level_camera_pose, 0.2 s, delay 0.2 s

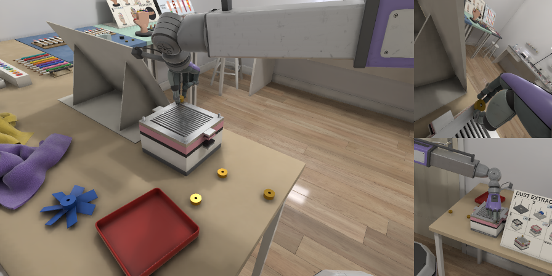R -66 338 675, 0 100 0, 17 0 99, 23, tips 15 28 122, 24 66 123, 6 66 123, -9 32 79, -18 32 70. Base. Camera 1216, 3 58 81, 100 -5 0
R484584419500600500517500599023t500500500i500500500m500500500r500500500l500500500 B500500500

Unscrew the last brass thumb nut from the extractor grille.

R484584419500600500517500599005t500504499i500496500m501496499l500500501
